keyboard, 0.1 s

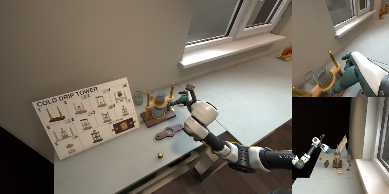R 156 474 483, -61 62 50, 64 0 77, 72, tips 15 -13 123, 15 105 124, 6 44 74, -10 40 66, -21 39 60. Base. Camera 662, 1 69 72, 100 -1 0

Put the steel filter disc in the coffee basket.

> d4 f2 w2 x3 thumb 0 2 0 index 0 -5 1
